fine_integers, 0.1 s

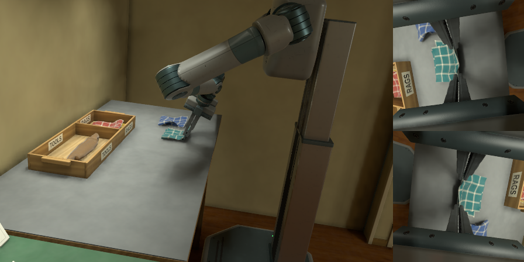R 417 -124 44, 35 12 -93, 94 0 35, 4. L 417 -22 42, 35 -13 -93, -94 0 -35, 4. Base. Camera 225 1503 604, 9 -94 -34, -99 -13 10
41686,-12427,4351,20495,20964,5006,377,41681,-2198,4167,-20549,20988,-5104,392,0,0,0

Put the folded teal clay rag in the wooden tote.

43331,-12318,7565,20497,20966,4929,171,43253,-2036,7489,-20569,21021,-4961,0,-7,5,-4
